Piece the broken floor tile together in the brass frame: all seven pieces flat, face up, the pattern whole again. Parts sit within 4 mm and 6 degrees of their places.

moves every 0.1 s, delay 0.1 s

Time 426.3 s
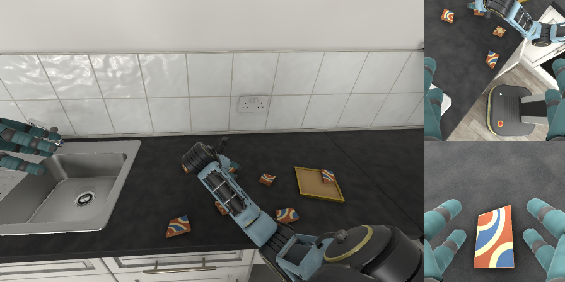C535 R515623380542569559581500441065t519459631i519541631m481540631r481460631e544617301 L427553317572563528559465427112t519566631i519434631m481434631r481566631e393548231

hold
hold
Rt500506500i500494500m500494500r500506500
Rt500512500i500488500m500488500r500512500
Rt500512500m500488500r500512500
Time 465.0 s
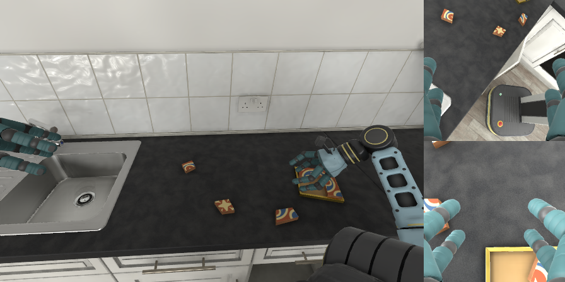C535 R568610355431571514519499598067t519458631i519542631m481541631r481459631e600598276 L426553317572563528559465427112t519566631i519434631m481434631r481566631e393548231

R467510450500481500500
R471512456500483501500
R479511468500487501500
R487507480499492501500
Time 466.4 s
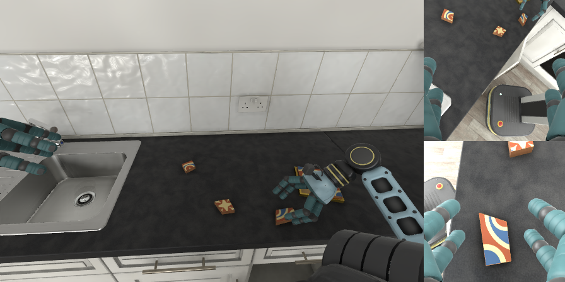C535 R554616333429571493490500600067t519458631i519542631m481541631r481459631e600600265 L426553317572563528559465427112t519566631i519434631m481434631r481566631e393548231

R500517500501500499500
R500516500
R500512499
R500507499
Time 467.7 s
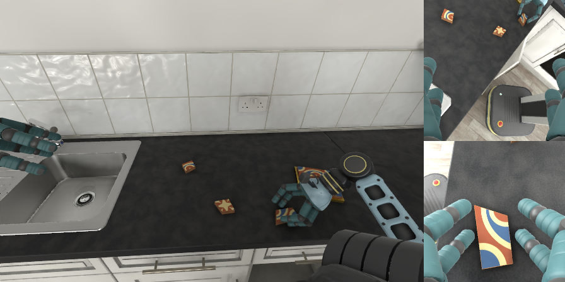C535 R554623334430571494490500600043t519471631i519530631m481530631r481471631e599601263 L426553317572563528559465427112t519566631i519434631m481434631r481566631e393548231

Rt500504500i500496500m500496500r500504500
Rt500506498i500491497m500490497r500510497
Rt500514495i500480493m500477492r500523492
Rt500518492i500472487m500468486r500531486
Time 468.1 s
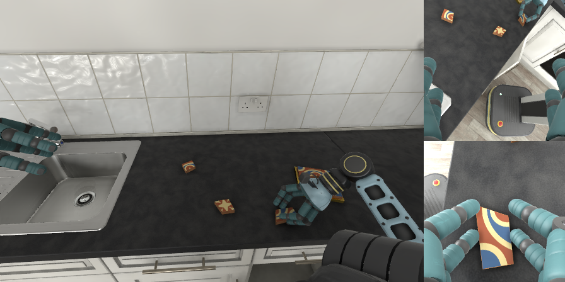C535 R554623334430571494490500600026t519479630i519521630m481525631r481476631e599601263 L426553317572563528559465427112t519566631i519434631m481434631r481566631e393548231

Rt500511496i500482492m500472489r500527489
Rt500489505i500515506m500497501r500503501
hold
Rm500496500r500504500
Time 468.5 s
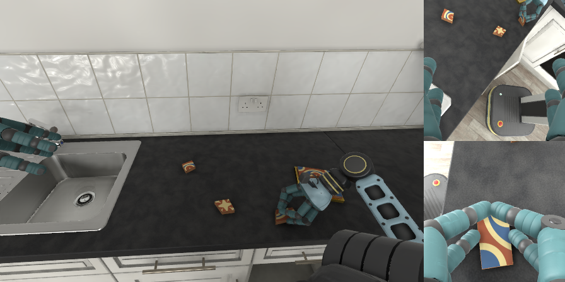C535 R554623334430571494490500600000t519490627i519505625m481524631r481476631e598601263 L426553317572563528559465427112t519566631i519434631m481434631r481566631e393548231

Rm500494499r500506499
hold
Rm500493498r500507499
Rm500492498
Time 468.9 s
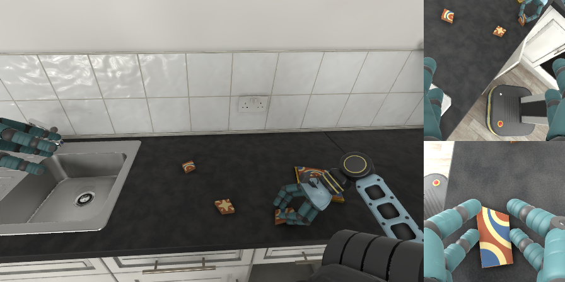C535 R554623334430571494490500600025t519479631i519520631m481524632r481476632e599601263 L426553317572563528559465427112t519566631i519434631m481434631r481566631e393548231

Rr500508498
Rm500491498r500509498
Rt500498500i500502500m500493498r500508498
R500497499
R500492499m500492497r500508497
R501482500500501500500
R502473501500504500500
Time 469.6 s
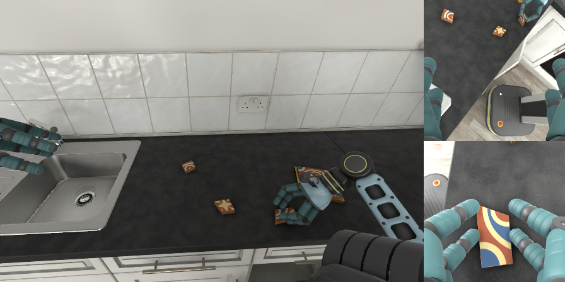C535 R554622334430571493490500600029t519478631i519522631m481524632r481476632e599601263 L426553317572563528559465427112t519566631i519434631m481434631r481566631e393548231

R504469503500510500500r500509497
R506470506500515501500m500491498
R508478508500520501500
R510487509500522500500
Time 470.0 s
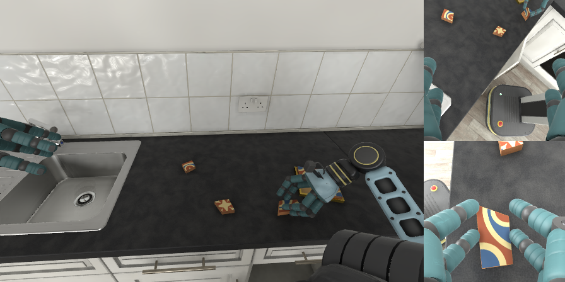C535 R555613335430571500500500600029t519477631i519523631m481524631r481476631e599600264 L426553317572563528559465427112t519566631i519434631m481434631r481566631e393548231

R510494510500523500500r500509498
R510497510501523500500m500490498r500510498
R510499510501523500500e495503484
R511499510500523500500m500490497
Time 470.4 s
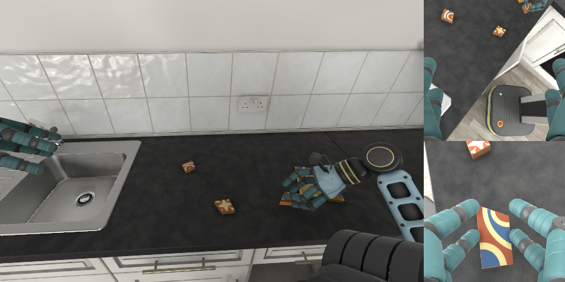C535 R559610340432571519526500596029t519477631i519523631m481524631r481476631e598602260 L426553317572563528559465427112t519566631i519434631m481434631r481566631e393548231

R511499510500524500500m500489497r500510497
R511499510500524500500
R510499510501523500500r500511497
R510499509501523500500
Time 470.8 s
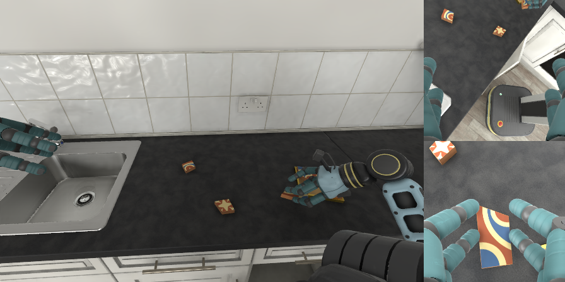C535 R563610344440571536552500585029t519477631i519523631m481524631r481476631e596603255 L426553317572563528559465427112t519566631i519434631m481434631r481566631e393548231

R510499509501523500500m500489497
R511499509500524500500
R511499510500524500500m500488497r500512497
R511499510500523500500
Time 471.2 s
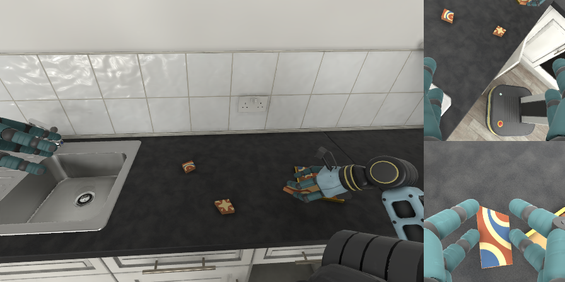C535 R567610348452571552573500568029t519477631i519523631m481524631r481476631e593605251 L426553317572563528559465427112t519566631i519434631m481434631r481566631e393548231

R511499511501523500500
R512499511501523500500
R513499513500523500500r500513496
R515498515500523500500
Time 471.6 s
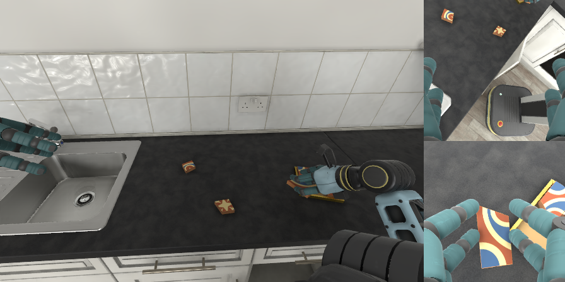C535 R571610352468571563589500545029t519477631i519523631m481524631r481476631e591606250 L426553317572563528559465427112t519566631i519434631m481434631r481566631e393548231

R515498516500524500500m500487496
R515499516500524500500
R513499515500524499500r500513496
R512499513500523499500e502502516
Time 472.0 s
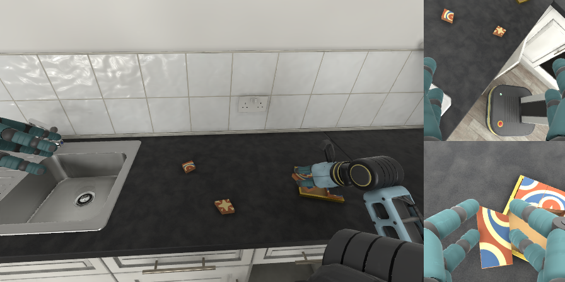C535 R576610358487571569598500519029t519477631i519523631m481524631r481476631e591608254 L426553317572563528559465427112t519566631i519434631m481434631r481566631e393548231

R510499511500523499500r500514496e501502516
R509499508501523500500e500502516
R507503505501523500500m500486496
R506507502501523500500
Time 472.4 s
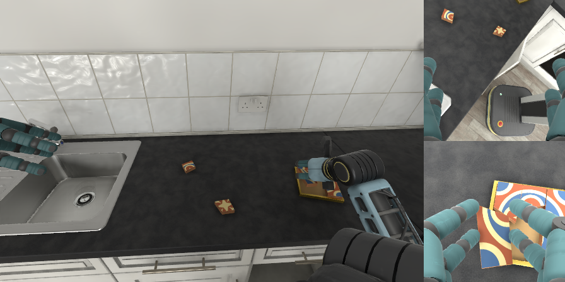C535 R581610363506571570600500491029t519477631i519523631m481524631r481476631e591609259 L426554317572563528559466427112t519566631i519434631m481434631r481566631e393548231

R504511499500520500500
R503513498500516500500r500515496
R502512498500510500500
R501508498
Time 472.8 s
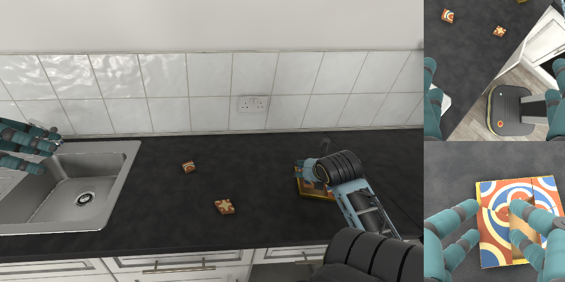C535 R583614363523571566595500468029t519477631i519523631m481524631r481476631e589611262 L426553317572563528559465427112t519566631i519434631m481434631r481566631e393548231

Rm500485496
Rr500515495
hold
Rr500516495
Rm500485495
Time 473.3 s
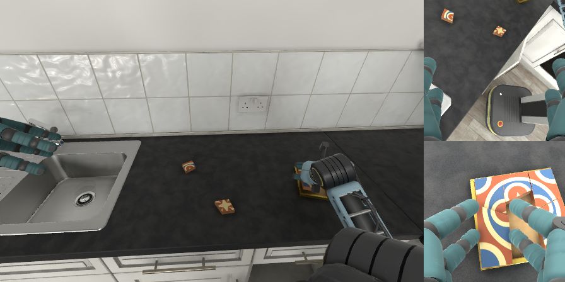C535 R583616363526571565593500464029t519477631i519523631m481524631r481476631e588612262 L426553317572563528559465427112t519566631i519434631m481434631r481566631e393548231

R500499499
Rt500498500i500502500m500487496r500514496
R501500499500498499500r500513496
R501501499500497499500
R501503499
R500504499
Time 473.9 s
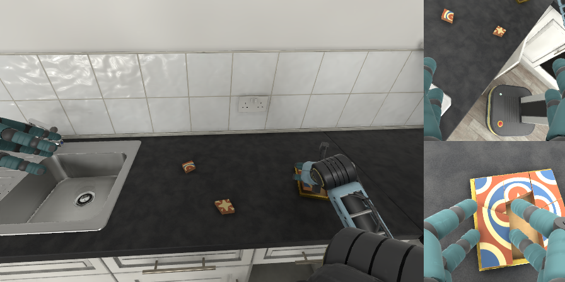C535 R583616363525571566594499466033t519475631i519524631m481524631r481476631e589611261 L426553317572563528559465427112t519566631i519434631m481434631r481566631e393548231

R499505499
R500505499m500488496r500512496
R500505499e501498497
R501505499e502498497
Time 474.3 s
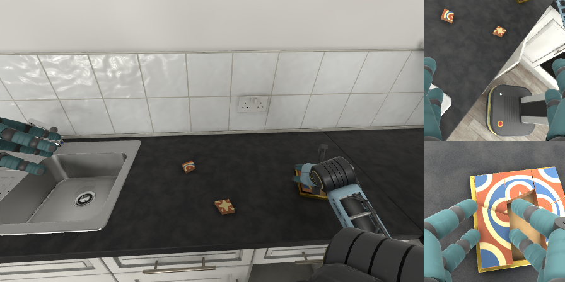C535 R583618364524571566594499466033t519475631i519525631m481524631r481476631e588612260 L426553317572563528559465427112t519566631i519434631m481434631r481566631e393548231

R501505499
R501504499m500489496r500512496
R499503500
R499502501r500511496
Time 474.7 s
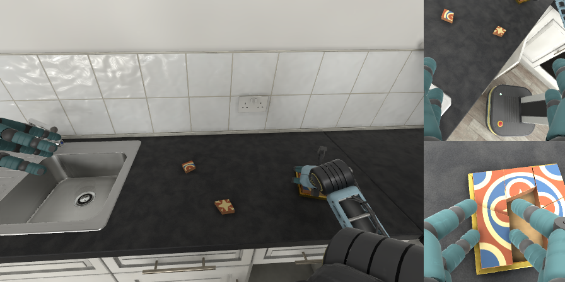C535 R584620364525571566594499466033t519475631i519525631m481524631r481476631e588611259 L426553317572563528559465427112t519566631i519434631m481434631r481566631e393548231

hold
R499500500
Rm500489497
hold
Rm500490497r500510497
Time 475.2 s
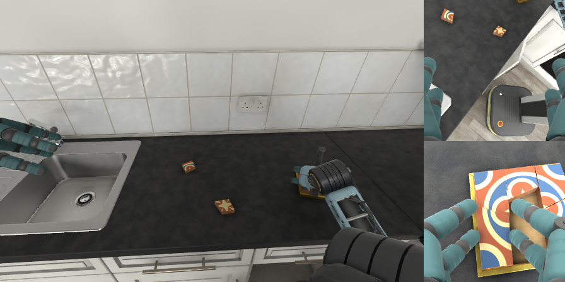C535 R583621364525571566594499466033t519475631i519525631m481524630r481476630e588611260 L426553317572563528559465427112t519566631i519434631m481434631r481566631e393548231

hold
Rt500493500i500507500m500497499r500502499
Rm500499499r500501499
Rm500500499r500500499
Rm500501499r500499499
Rm500502500r500498500
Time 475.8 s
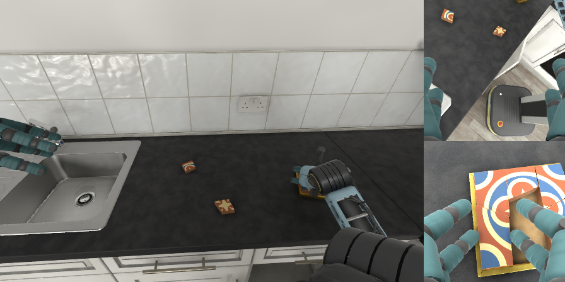C535 R583621364524571566594499466045t519469631i519530631m481525630r481475630e588611260 L426553317572563528559465427112t519566631i519434631m481434631r481566631e393548231

Rm500503500r500497500
Rm500504501r500495501
Rm500504501r500495501
Rm500504501
hold
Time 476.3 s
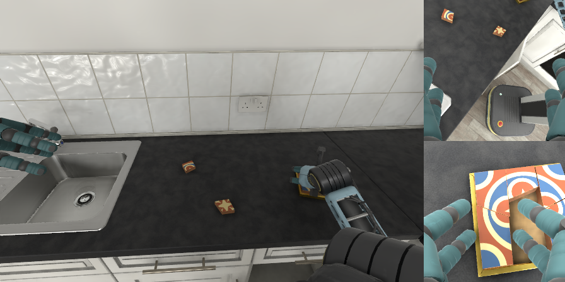C535 R583621364525571566594499466046t519469631i519531631m481529630r481471630e588611260 L426553317572563528559465427112t519566631i519434631m481434631r481566631e393548231

hold
R500496499
R499492499
R494483500500501500500
R486475502500502500500
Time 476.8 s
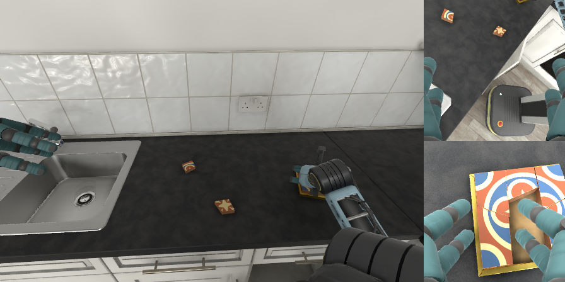C535 R583620364525571566594499466046t519469631i519531631m481531631r481469631e588611260 L426553317572563528559465427112t519566631i519434631m481434631r481566631e393548231

R470472507500504501500e503498539
R455475511499506501500e500496553
R444483513499508501500e495495562
R439491514499509501500e486493566
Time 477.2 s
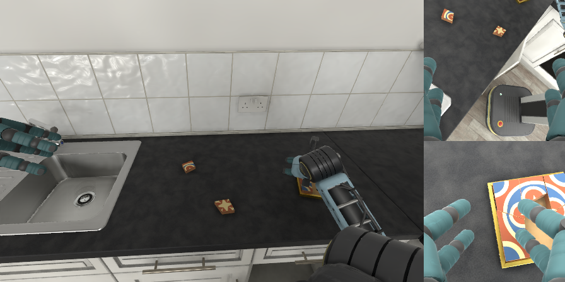C535 R574612367527572565593500462046t519469631i519531631m481532631r481469631e589611271 L426553317572563528559466427112t519566631i519434631m481434631r481566631e393548231

R436496514499510501500e479493566
R436497514499510501500
R441498513499509501500e459498553
R446498513500508501500e427520531
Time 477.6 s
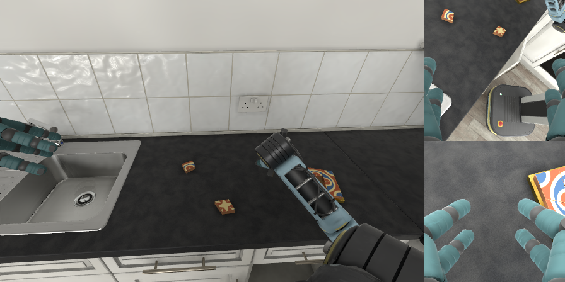C535 R553610371534573560588499452046t519469631i519531631m481532631r481469631e583609293 L426553317572563528559466427112t519566631i519434631m481434631r481566631e393548231

R446499513499507501500e400531513
R439499512499507502500e391524506
R434498513499508501500e398507506
R432498513499509501500e407494505
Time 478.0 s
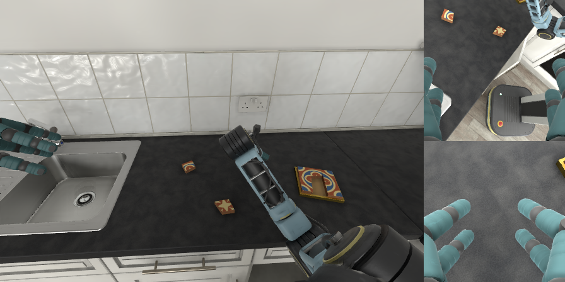C535 R535610376539574555582500443046t519469631i519531631m481532631r481469631e555616302 L426553317572563528559466427112t519566631i519434631m481434631r481566631e393548231

R432499514499509501500e413484502
R433499514500509501500e418475498
R433501514500508501500e423467496
R432504514500508501500e433461498
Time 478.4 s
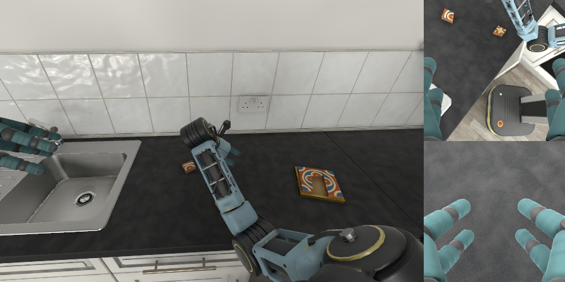C535 R513610382544575549574499433046t519469631i519531631m481532631r481469631e525612303 L427553317572563528559466427112t519566631i519434631m481434631r481566631e393548231

R434509514499508501500
R438513513500507502500
R449515510500506502500
R466513506
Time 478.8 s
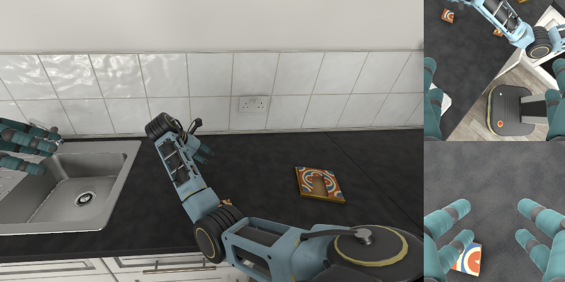C535 R489611386549576543567499426046t519469631i519531631m481532631r481469631e504597304 L425553316572563529559466427112t519566631i519434631m481434631r481566631e393547230

R480509502
R492505500500500502500
hold
hold
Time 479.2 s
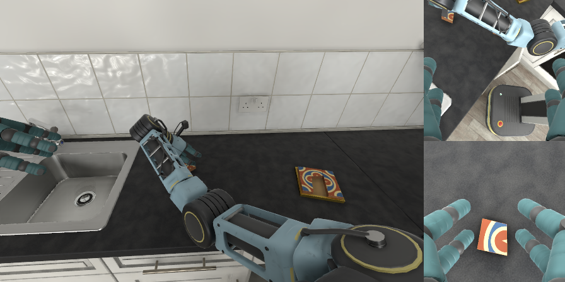C535 R480614388550576542564500423046t519469631i519531631m481532631r481469631e500589307 L425553316572563529559466427112t519566631i519434631m481434631r481566631e393547229

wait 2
R501500499
hold
R501500500
R502501500
hold
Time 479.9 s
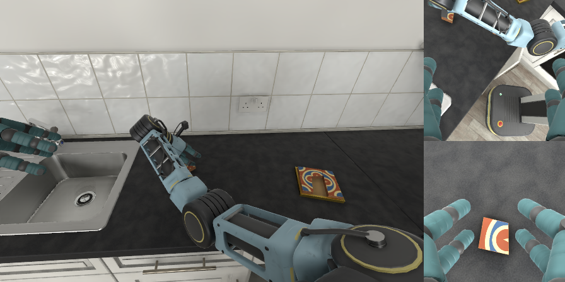C535 R479615388549577542564500424046t519469631i519531631m481532631r481469631e500589307 L425553316572563529559465427112t519566631i519434631m481434631r481566631e393547229

hold
hold
R501504500t500497500i500503500m500503500r500496500
R501509500
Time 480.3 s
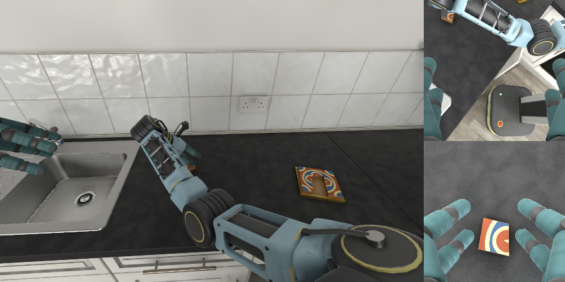C535 R480615388549577542564500424047t519469631i519531631m481532631r481469631e500589307 L425553316572563529559465427112t519566631i519434631m481434631r481566631e393547229

R501514499499500500500i500503500
R502517499
R502516499
R501512499
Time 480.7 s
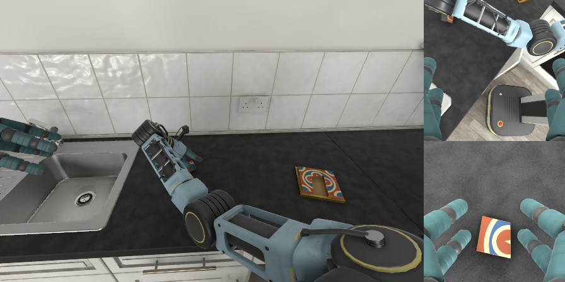C535 R480620388549577541564500424052t519466631i519534631m481534631r481465631e500590307 L425553316572563529559465427112t519566631i519434631m481434631r481566631e393547229

R501506499
hold
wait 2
Rt500512500i500488500m500488500r500512500
hold
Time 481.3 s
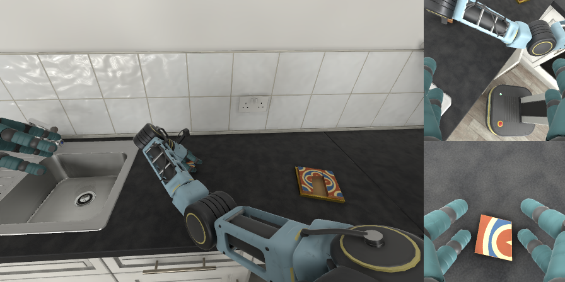C535 R480622388549577541564500424052t519466631i519534631m481534631r481465631e501591306 L425553316572563529559465427112t519566631i519434631m481434631r481566631e393547229

Rt500505500i500496500m500496500r500505500
Rt500507498i500488497m500488497r500511498
Rt500513495i500479492m500477492r500522493
Rt500518493i500472489m500470488r500529489
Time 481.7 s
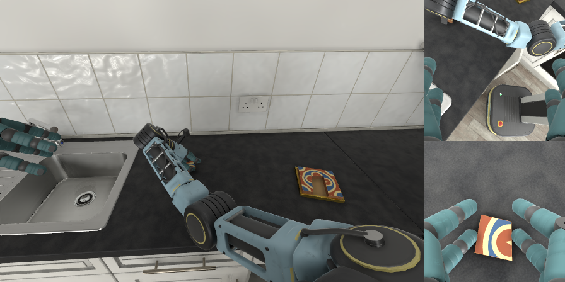C535 R480622388549577541564500424033t519476631i519525631m481526631r481474631e501591306 L425553316572563529559465427112t519566631i519434631m481434631r481566631e393547229

Rt500511496i500482493m500474490r500526490
Rt500491504i500514505m500498500r500503500
Ri500519508m500497501r500504501
Rr500505500
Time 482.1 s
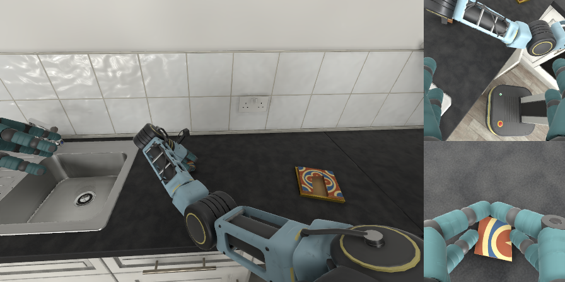C535 R480622388549577541564500424001t519488627i519505625m481525631r481475631e501591306 L425553316572563529559465427112t519566631i519434631m481434631r481566631e393547229

R501500499m500495500r500506500
Rm500494499r500507499
Rt500499500m500493499r500507499
Rm500492498r500508498
Rt500498500i500503500m500494498r500506498
R501497499t500498500m500493498
R502492499i500502500r500507498
